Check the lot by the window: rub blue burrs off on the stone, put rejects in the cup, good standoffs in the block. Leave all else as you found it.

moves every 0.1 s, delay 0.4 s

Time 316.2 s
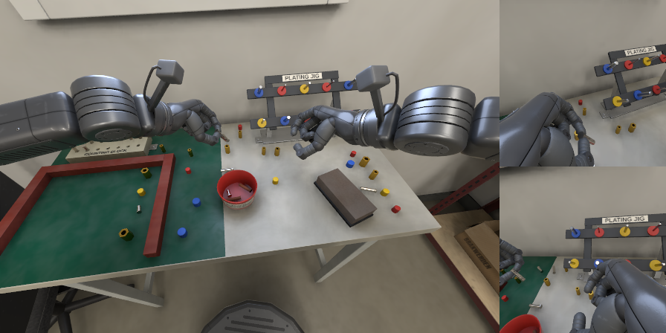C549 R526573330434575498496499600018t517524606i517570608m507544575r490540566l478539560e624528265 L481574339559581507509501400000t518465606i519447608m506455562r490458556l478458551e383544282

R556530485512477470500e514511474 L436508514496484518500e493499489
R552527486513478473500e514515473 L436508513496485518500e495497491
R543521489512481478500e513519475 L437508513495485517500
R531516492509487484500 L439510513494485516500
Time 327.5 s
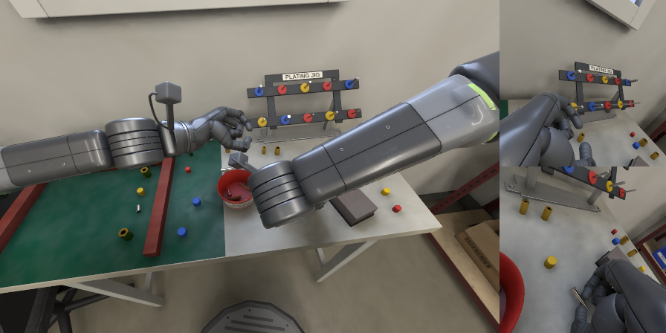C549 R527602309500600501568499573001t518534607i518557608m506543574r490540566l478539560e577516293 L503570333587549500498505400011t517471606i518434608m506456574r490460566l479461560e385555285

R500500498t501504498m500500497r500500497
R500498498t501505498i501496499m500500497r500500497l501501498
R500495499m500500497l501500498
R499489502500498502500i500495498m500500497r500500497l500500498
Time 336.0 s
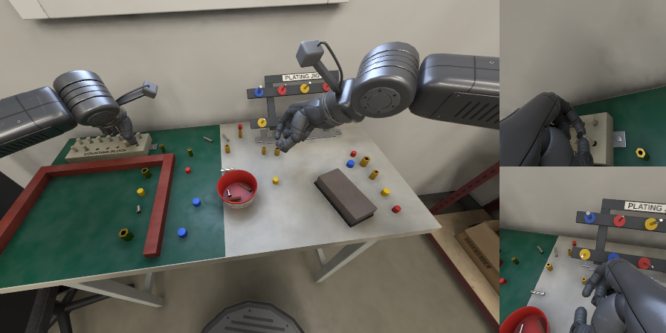C549 R516574332446582481497521598007t517531606i518563608m506543574r490541566l479539560e612527278 L418590354496600507559508419000t517465606i519446608m507455563r490457556l478458551e378545275

R500490499 L501504499t500501500i500499500
Lt500502500i500498500
Lt500503501i500498500
Lt500505501i499494500m500501502r500501501l500501501
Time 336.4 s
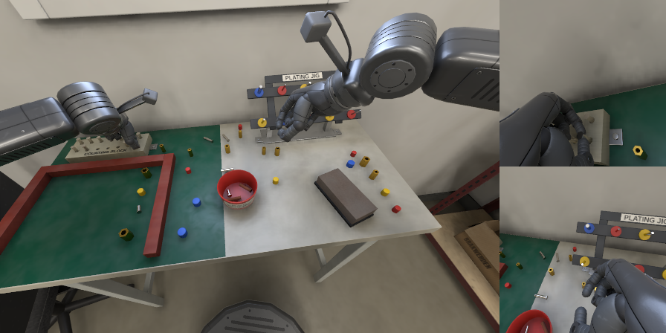C549 R516567332446582481497521598007t517531606i518563608m506543574r490541566l479539560e612525278 L418594354498600509559509420000t517465606i519446608m507455563r490457556l478458551e377547273

L501496499t500504500i499494500m500501506r500501502
L501493499t500501500m500502507r500502506l501502505
L501486499t501498500m500501507r500501504l501501504
L500480499m500500505r500501507
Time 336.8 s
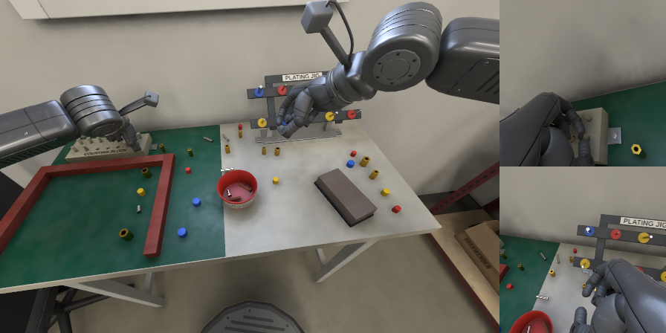C549 R516565332446582481497521598007t517531606i518563608m506543574r490541566l479539560e612524278 L418595354498600509559509420004t517468606i519443608m507455563r490457556l478458551e377547273

L500470499m500500502l501501503
L502463498m500500502r500501503e502486501
L508458496499503499500r500500502l501501502e503485502
L516457493499507499500m500499502l500500502e503486503
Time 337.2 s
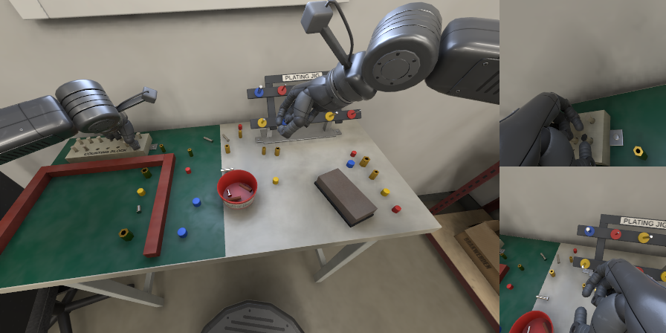C549 R516565332446582481497521598007t517531606i518563608m506543574r490541566l479539560e612524278 L418592354498600509559509420007t517470607i518438608m507457571r490459561l478460555e377547273

L528462488498513498500
L537466484497517497500
R501498499 L541471483497519497500
L540477483497518497500
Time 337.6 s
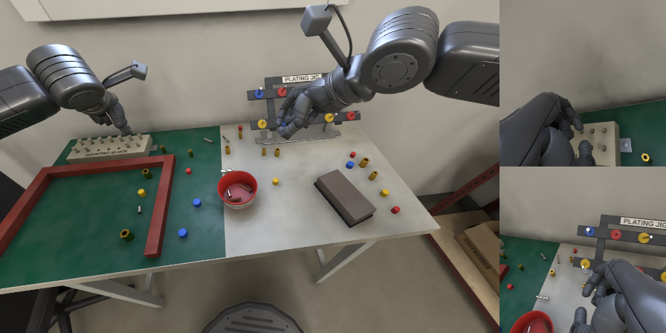C549 R516566333446582481497521598007t517531606i518563608m506543574r490541566l479539560e612524278 L420578354499600509557508418006t518469607i518438608m507457573r490460566l479462558e378543274

L532484486497514498500
L521489491498510498500
L510494495499505499500
hold
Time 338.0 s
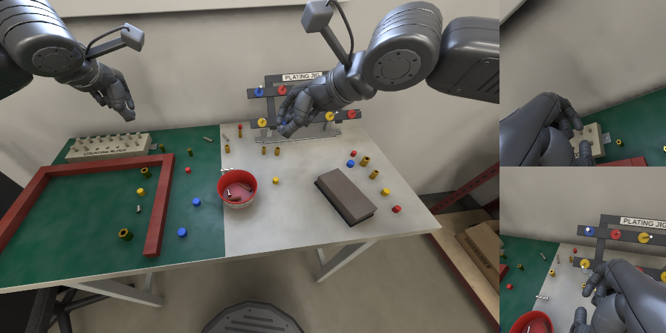C549 R516565332446582481497521598007t517531606i518563608m506543574r490541566l479539560e612524278 L434564347504600505536503407007t518469607i518438608m507456574r490460566l478461559e379538275

hold
L501499499
hold
B500503502
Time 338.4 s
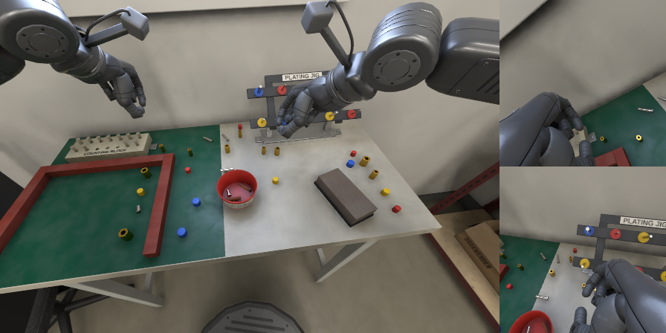C549 R516565332446582481497521598007t517531606i518563608m506543574r490541566l479539560e612524277 L442561344506600502525500403007t518469607i518438608m507456574r490460566l478461559e381536278

B500512507
B500524514
B500536521
B499546528
B498553532
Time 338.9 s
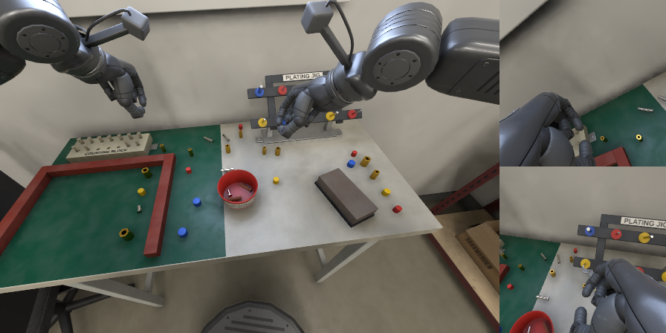C549 R516565332446582481497521598007t517531606i518563608m506543574r490541566l479539560e612524277 L442561344506600502525500403007t518469607i518438608m507456574r490460566l478461559e381536278

B498557534
B499558535
B499556535
B499552532
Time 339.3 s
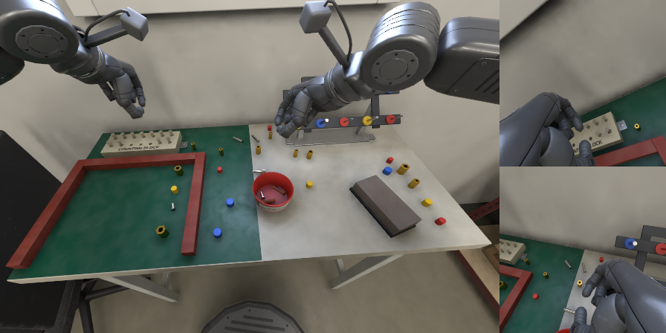C549 R515565332446582481497521598007t517531606i518563608m506543574r490541566l479539560e615524276 L441561344506600502525500403007t518469607i518438608m507456574r490460566l478461559e384536278

B499545527
B499535521
B499524515
B500511507
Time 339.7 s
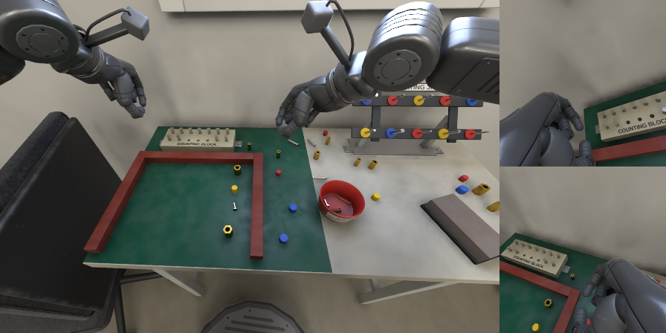C549 R516565332446582481497521598007t517531606i518563608m506543574r490541566l479539560e612524277 L442561344507600502525500403007t518469607i518438608m507456574r490460566l478461559e382536278

hold
hold
hold
hold
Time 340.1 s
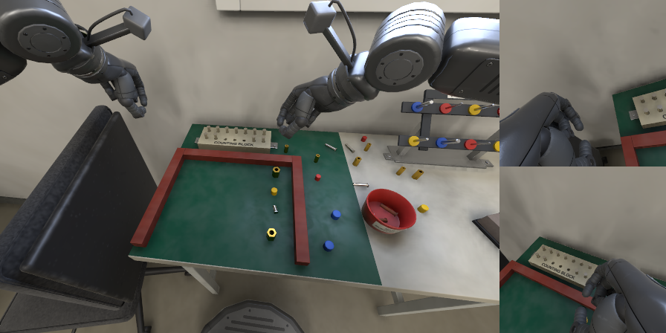C549 R517565332446582481497521598007t518531606i518563608m506543574r490541566l479539560e615524277 L443561344507600502525500403007t518469607i518438608m507456574r490460566l478461559e384536278

hold
hold
hold
R502499499
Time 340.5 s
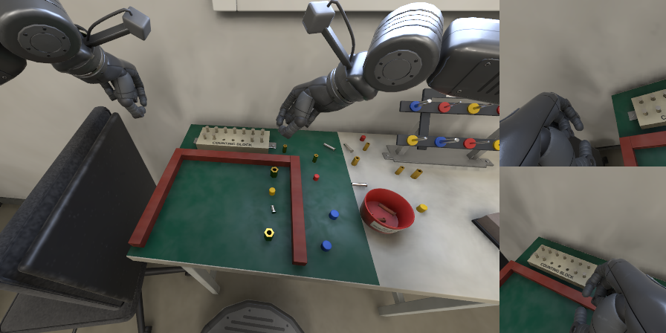C549 R516565332446582481497521598007t518531606i518563608m506543574r490541566l479539560e611524277 L442561344506600502525500403007t518469607i518438608m507456574r490460566l478461559e381536278

hold
hold
hold
Le499495497
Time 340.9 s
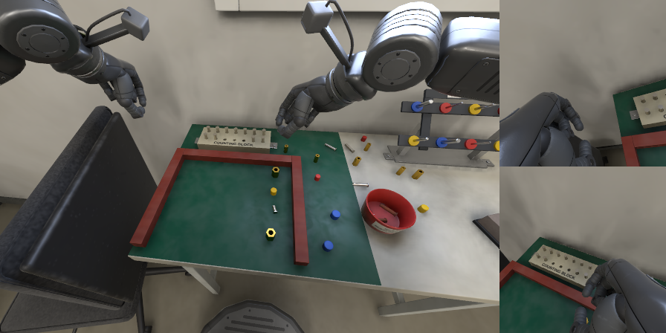C549 R516565332446582481497521598007t518531606i518563608m506543574r490541566l479539560e612524278 L442561344507600502525500403007t518469607i518438608m507456574r490460566l478461559e381536278

Le499490495
Le501484494
Le500482492
Le500483492
Le501482492
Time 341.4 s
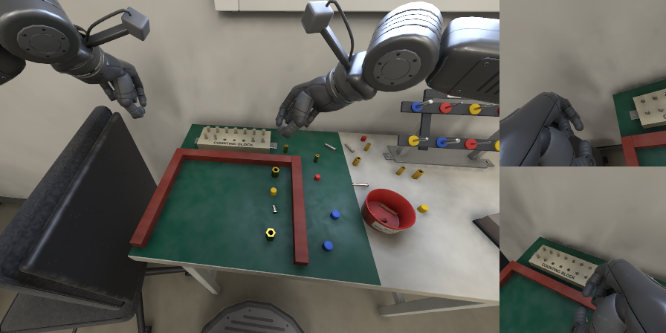C549 R516565332446582481497521598007t518531606i518563608m506543574r490541566l479539560e612524277 L442561344507600502525500403007t518469607i518438608m507456574r490460566l478461559e381535277

Le502482492
Le503481492
hold
hold
